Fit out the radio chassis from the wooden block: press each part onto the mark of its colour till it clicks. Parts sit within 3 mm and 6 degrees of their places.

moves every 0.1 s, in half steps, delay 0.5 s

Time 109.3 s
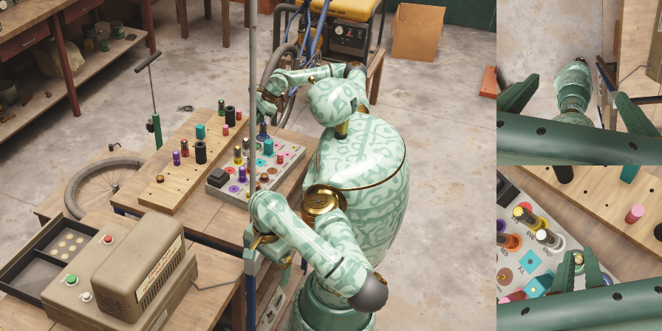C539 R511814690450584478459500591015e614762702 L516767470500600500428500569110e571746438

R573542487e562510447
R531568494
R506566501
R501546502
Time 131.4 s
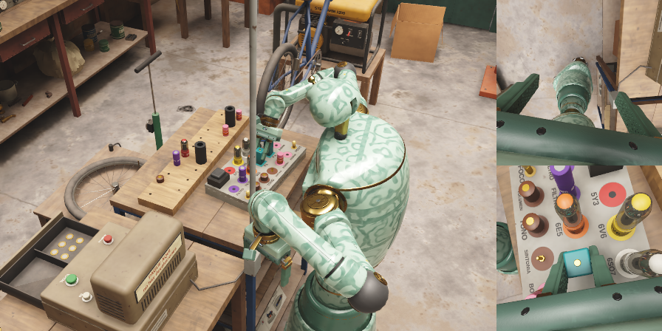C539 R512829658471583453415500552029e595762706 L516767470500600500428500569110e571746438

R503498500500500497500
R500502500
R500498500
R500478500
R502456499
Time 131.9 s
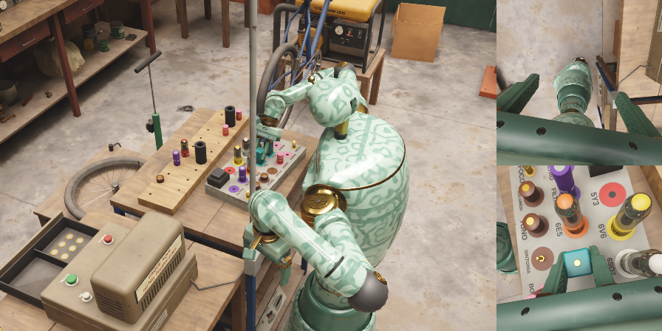C539 R512828658471583453415499552040e595762706 L516767470500600500428500569110e571746438

R502432499
R496416501500502500500
R465428507500512500500
R430452514500524500518
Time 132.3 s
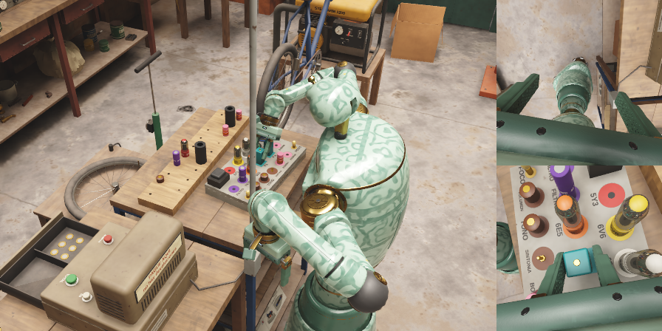C539 R512827658472584453415500552038e596762706 L516767470500600500428500569110e571746438

R406476519499532498500
R402490523500536500500e433480499
R402496523500538500500
R402498523501538502500
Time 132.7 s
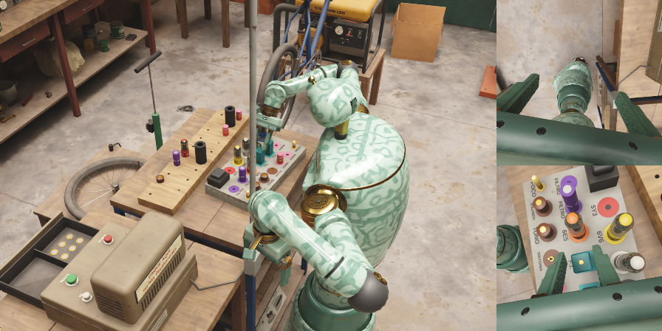C539 R511812659471584454416500554038e596759706 L516767470500600500428500569110e571746438

R402504523501538502500
R402508523501536502500
R402512523500536500500
R404514523500538500500
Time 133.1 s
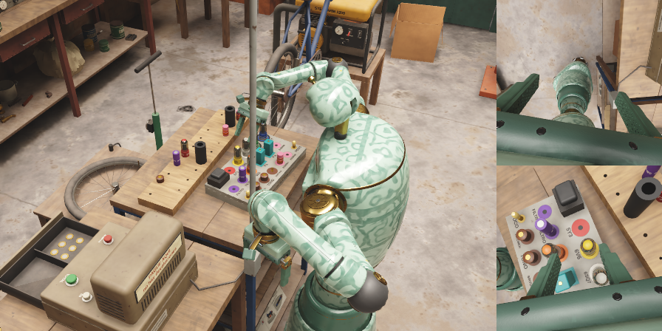C539 R492808663461584462430501572056e581756705 L516767470500600500428500569110e571747438

R409518523501536502500
R417522521501532502500
R439524516501524502500
R461526512501516502500
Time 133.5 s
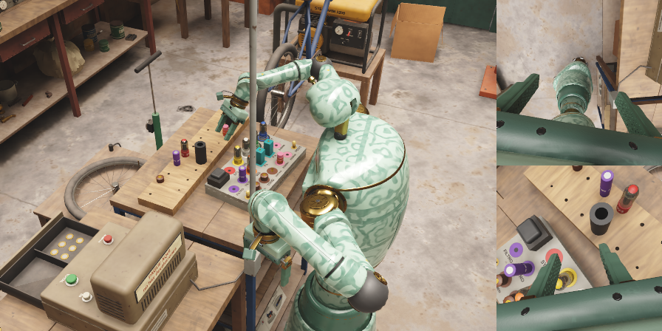C539 R472808667453584473451501587056e566755702 L516767470500600500428500569110e571746438

R482518506
hold
hold
hold
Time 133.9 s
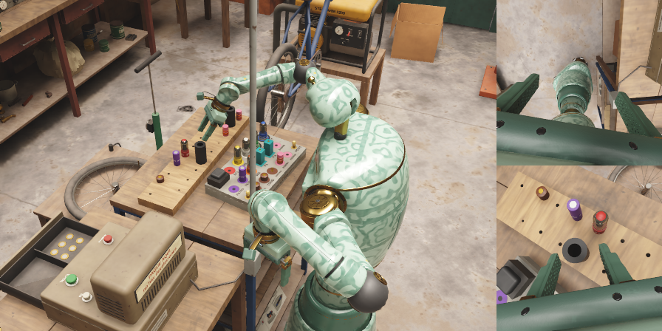C539 R454812671448584484473501596056e552756696 L516767470500600500428500569110e571746438

R504494495500504500500
R506490488500510500500
R511492479500514500500
R514500476500516500500
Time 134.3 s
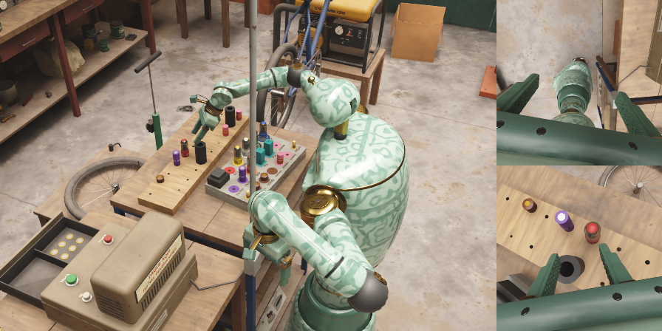C539 R450815672447584487477501597056e550757694 L516767470500600500428500569110e571746438

R511504479500514500500
R508506484500510500500
R504506492
hold
